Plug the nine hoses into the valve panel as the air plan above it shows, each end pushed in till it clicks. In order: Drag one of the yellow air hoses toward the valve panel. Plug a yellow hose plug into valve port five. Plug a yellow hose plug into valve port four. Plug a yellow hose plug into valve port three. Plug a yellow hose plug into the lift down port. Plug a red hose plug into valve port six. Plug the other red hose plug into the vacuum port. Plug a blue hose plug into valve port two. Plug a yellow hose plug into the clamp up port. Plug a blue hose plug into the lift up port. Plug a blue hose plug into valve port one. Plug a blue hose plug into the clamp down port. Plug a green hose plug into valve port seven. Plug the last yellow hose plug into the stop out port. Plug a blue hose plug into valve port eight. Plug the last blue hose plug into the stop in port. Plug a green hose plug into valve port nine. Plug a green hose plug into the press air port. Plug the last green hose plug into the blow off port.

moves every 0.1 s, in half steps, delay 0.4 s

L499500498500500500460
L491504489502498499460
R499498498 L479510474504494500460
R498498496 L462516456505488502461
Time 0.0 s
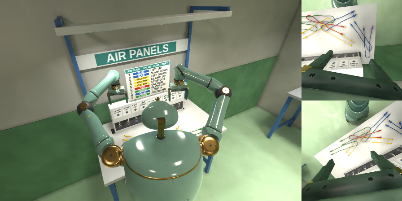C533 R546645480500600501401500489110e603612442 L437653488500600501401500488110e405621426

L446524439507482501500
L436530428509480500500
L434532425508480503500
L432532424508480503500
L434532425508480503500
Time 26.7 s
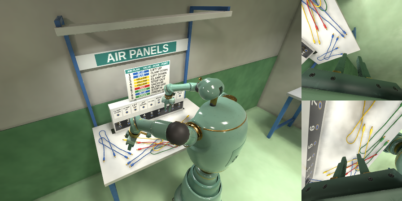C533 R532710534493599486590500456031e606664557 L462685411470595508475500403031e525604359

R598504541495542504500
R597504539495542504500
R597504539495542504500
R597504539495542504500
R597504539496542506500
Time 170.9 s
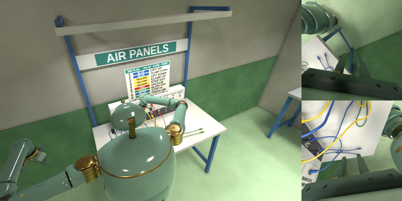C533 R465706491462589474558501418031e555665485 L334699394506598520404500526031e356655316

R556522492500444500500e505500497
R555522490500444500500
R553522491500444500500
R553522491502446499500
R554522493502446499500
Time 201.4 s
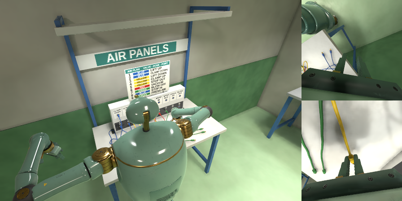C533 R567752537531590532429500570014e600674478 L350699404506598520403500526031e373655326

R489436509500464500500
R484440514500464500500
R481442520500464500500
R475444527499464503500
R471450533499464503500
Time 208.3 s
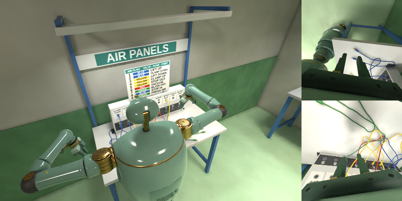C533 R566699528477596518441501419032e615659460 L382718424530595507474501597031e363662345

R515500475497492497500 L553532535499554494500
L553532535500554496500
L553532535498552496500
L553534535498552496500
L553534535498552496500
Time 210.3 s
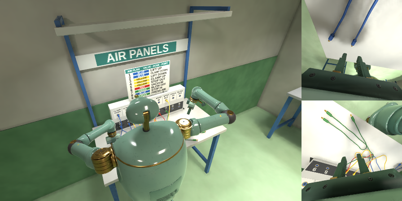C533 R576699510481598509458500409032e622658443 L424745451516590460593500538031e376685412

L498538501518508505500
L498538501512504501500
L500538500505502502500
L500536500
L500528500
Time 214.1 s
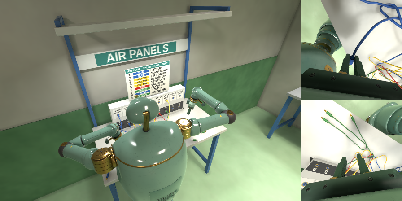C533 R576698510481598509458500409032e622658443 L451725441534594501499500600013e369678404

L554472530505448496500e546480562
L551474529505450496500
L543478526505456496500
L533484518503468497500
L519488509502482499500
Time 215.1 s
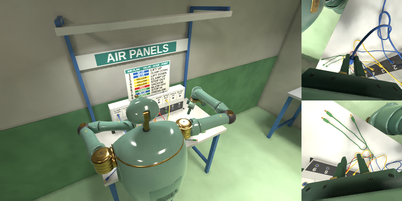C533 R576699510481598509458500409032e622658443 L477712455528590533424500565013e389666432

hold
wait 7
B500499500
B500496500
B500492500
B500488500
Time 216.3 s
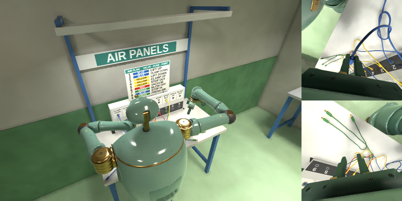C533 R576699510481598509458500409032e622658443 L477712455528590534423500564013e389666432

B500483500
B501479500
B501475501
B500471501
R502500499 B500467500
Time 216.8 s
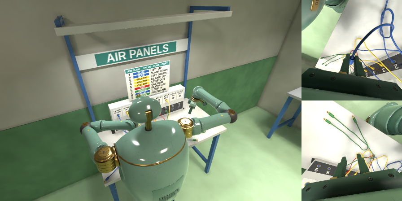C533 R579698511481598509458500409032e625658445 L480712456528590534423500564013e392666434

B500464500
B501461500
B501459501
B500456501
B500453500
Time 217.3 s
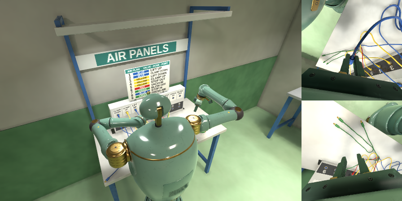C533 R592698518481598509458500409032e638658452 L493712463528590534423500563013e406666440

B501452500
B501451501
B501449501
B501449501
B501449500
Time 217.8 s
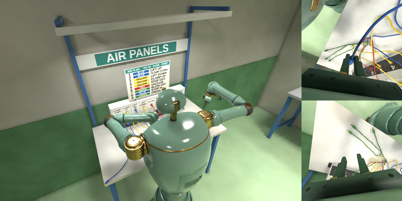C533 R616699530481598509458500409032e659658462 L517712474528590534423500563013e427666450

B500449500
B500449501
B501450501
B501452501
B501454500
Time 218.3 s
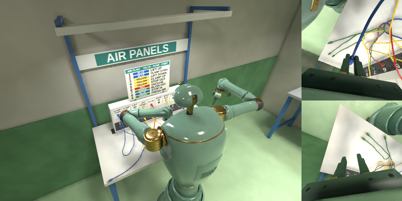C533 R641699543481598509459500409032e684658475 L542712487528590534422500563013e452666463

B501455500
B500458501
B500460501
B501463500
B501467500
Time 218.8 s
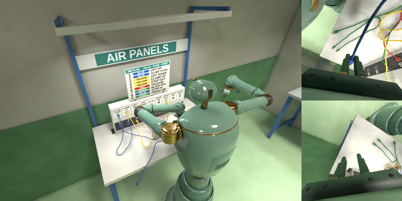C533 R665699555481598508459500409032e709658488 L566712499527590534422500563013e476666475

B500470500
B500475500
B500478501
B500482501
B501487500
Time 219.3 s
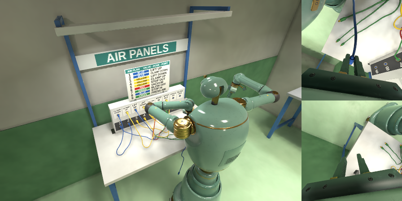C533 R683699565481598508459500409032e728658498 L585712509527590534422500563013e495666484

B500492500
B500496500
hold
hold
hold
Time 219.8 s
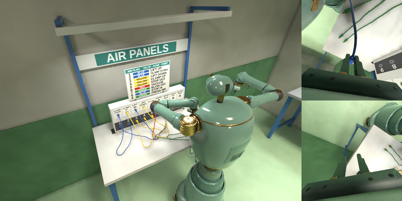C533 R692699569481598508459500409032e738658503 L593712513527590534422500563013e505666489

hold
hold
hold
hold
hold
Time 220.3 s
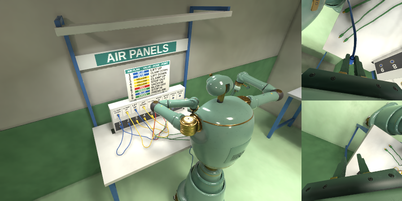C533 R693699569481598508459500409032e739658503 L594712513527590534422500563013e506666490

hold
hold
hold
hold
hold
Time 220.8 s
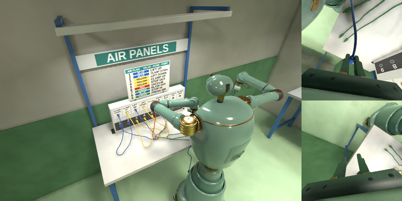C533 R692699569481598508459500409032e739658503 L594712513527590534422500563013e506666490

hold
hold
hold
hold
hold
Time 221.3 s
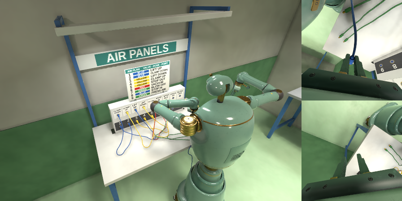C533 R692699569481598508459500409032e739658503 L594712513527590534422500563013e506666490

hold
hold
hold
hold
hold
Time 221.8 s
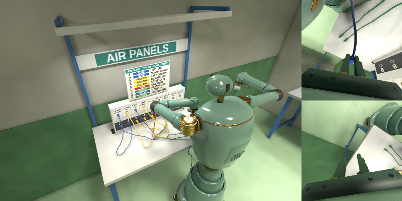C533 R692699569481598508459500409032e739658503 L594712513527590534422500563013e506666490

hold
hold
L500494500
L501470502504498498500
L502442504508498494500
L505418506509496491500
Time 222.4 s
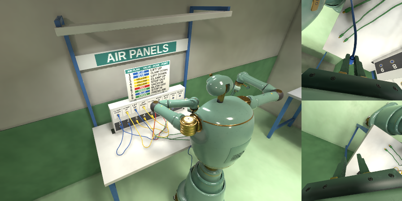C533 R692699569481598508459500409032e739658503 L594712513527590534422500563013e506666490

L506400508511496491500
L504394509514496491500e495436489
L504392509516494491500e499440487
L505394511515494489500
L506392513513496490500
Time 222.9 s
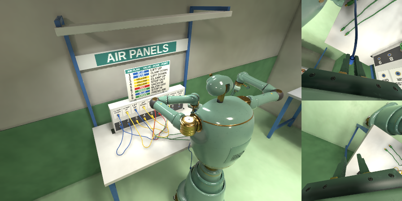C533 R692699569481598508459500409032e739658503 L594700514530587539421500561013e505658489

L508394518514496491500
L510396526516494491500e508454490
L511396533516494488500e511468495
L511398539517494490500e517468499
L513400547517494490500
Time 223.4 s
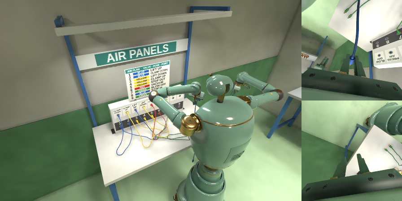C533 R692699569481598508459500409032e739658503 L596667518536577553418500557013e504640485

L515402552516494491500
L515408557516496491500
L518412562517496490500
L518414567518494492500
L517416569518494492500e543490522
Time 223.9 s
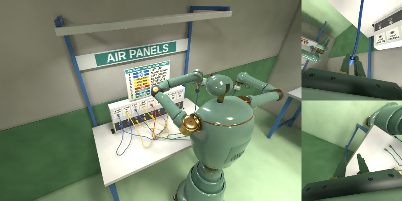C533 R692699569481598508459500409032e739658503 L599639528540565565415500552013e509629484

L518416569517494490500e547496525
L519416570517494490500e551490520
L519416570518494492500
L518416567518494492500
L516418563518494492500
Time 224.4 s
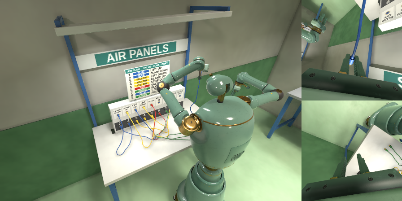C533 R692699569481598508459500409032e739658503 L603617544541553574412500548013e519623488

L514426560516496492500
L513444547513496494500
L508462532512496497500
L502478514
hold
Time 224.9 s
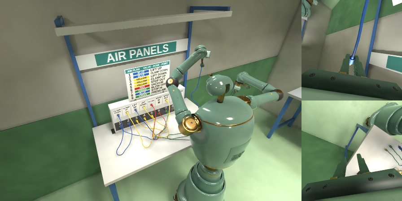C533 R693699569481598508459500409032e739658503 L609592565540537584410500543013e536619492

hold
L500500500
hold
hold
hold
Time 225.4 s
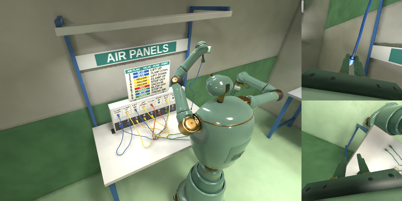C533 R692699569481598508459500409032e739658503 L610585571539531587409499542013e544616492

hold
hold
hold
hold
hold
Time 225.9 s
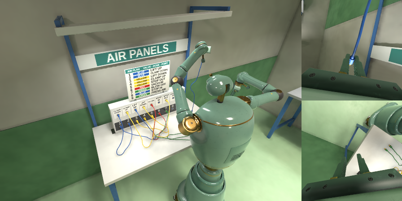C533 R692699569481598508459500409032e739658503 L610585571539531587409499542013e544616492

hold
hold
hold
hold
hold
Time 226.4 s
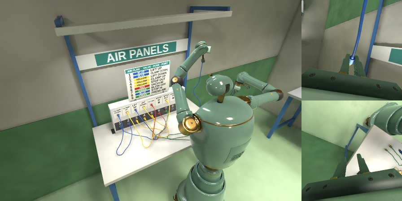C533 R692699569481598508459500409032e739658503 L610585571539531587409499542013e544616492

hold
hold
hold
hold
hold
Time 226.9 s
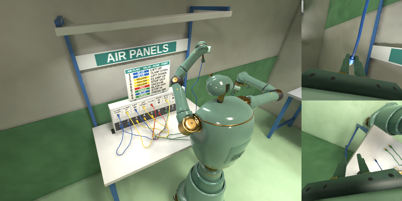C533 R692699569481598508459500409032e739658503 L610585571539531587409499542013e544616492

hold
hold
hold
hold
hold
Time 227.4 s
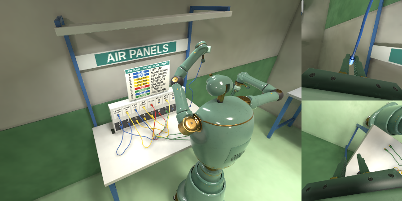C533 R692699569481598508459500409032e739658503 L610585571539531587409499542013e544616492

hold
hold
hold
hold
hold
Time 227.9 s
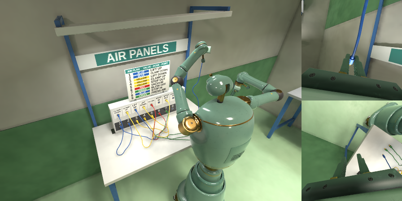C533 R692699569481598508459500409032e739658503 L610585571539531587409499542013e544616492

hold
hold
hold
hold
hold
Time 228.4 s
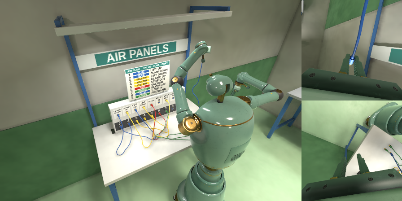C533 R692699569481598508459500409032e739658503 L610585571539531587409499542013e544616492

hold
hold
hold
hold
hold
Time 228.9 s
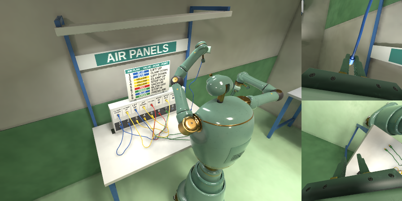C533 R692699569481598508459500409032e739658503 L610585571539531587409499542013e544616492

hold
hold
hold
hold
hold
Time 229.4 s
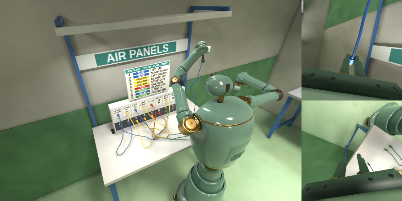C533 R692699569481598508459500409032e739658503 L610585571539531587409499542013e544616492

hold
hold
hold
hold
hold
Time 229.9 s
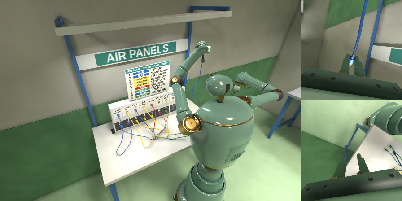C533 R692699569481598508459500409032e739658503 L610585571539531587409499542013e544616492

hold
hold
hold
hold
hold
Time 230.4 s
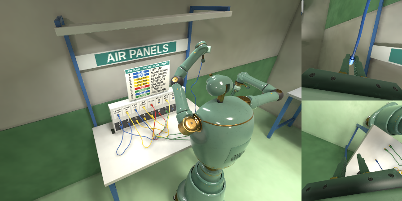C533 R692699569481598508459500409032e739658503 L610585571539531587409499542013e544616492

hold
hold
hold
hold
hold
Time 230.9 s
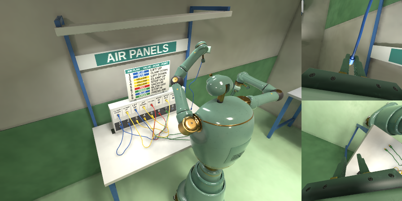C533 R692699569481598508459500409032e739658503 L610585571539531587409499542013e544616492

hold
hold
hold
hold
hold
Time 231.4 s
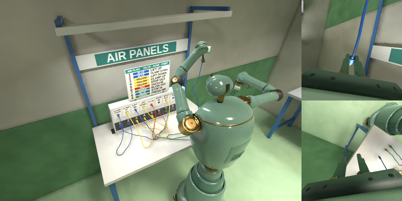C533 R692699569481598508459500409032e739658503 L610585571539531587409499542013e544616492

hold
hold
hold
hold
hold
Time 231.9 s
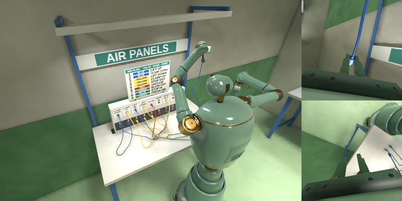C533 R692699569481598508459500409032e739658503 L610585571539531587409499542013e544616492

hold
hold
hold
hold
hold
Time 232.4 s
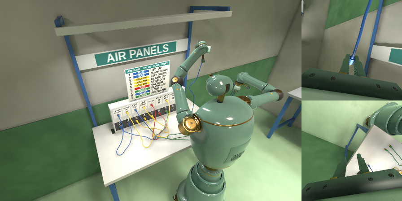C533 R692699569481598508459500409032e739658503 L610585571539531587409499542013e544616492

hold
hold
hold
hold
hold
